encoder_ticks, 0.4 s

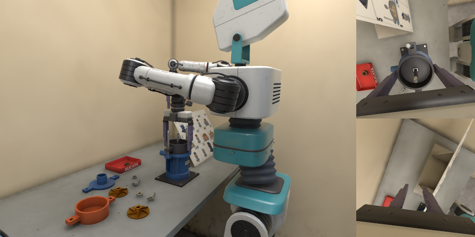R joints 115 37 -109 64 -70 95 -80, 565 -300 303, 0 0 -100, -97 -26 0, 50. L joints 103 12 -103 108 -81 76 2, 351 -4 158, 0 0 -100, -100 3 0, 118. Torso joints 396. Base. Camera -190 880 457, 51 -84 -16, -85 -52 1
3361,2463,803,2780,1249,3134,1141,50,3222,2187,872,3281,1130,2916,2069,118,396,0,0,2048

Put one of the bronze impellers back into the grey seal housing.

3362,2464,803,2781,1249,3134,1141,50,3228,2189,879,3281,1138,2922,2068,128,396,0,0,2048
